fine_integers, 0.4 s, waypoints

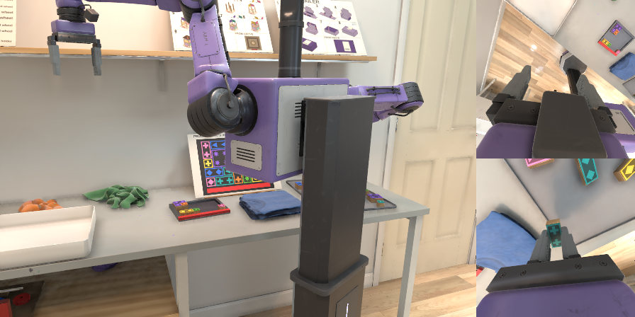R 222 -433 100, -1 0 -100, -79 -61 1, 24. L 442 408 539, 0 0 -100, 0 -100 0, 94. Base. Camera -539 753 526, 70 -67 -23, -69 -72 0
22169,-43341,10021,28146,-13875,-67,2438,44200,40830,53944,-31414,11,-10,9400,0,0,0

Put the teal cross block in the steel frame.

34521,-38617,10777,30871,-6053,7,1765,44245,40830,53913,-31416,13,5,9400,-4,3,-4
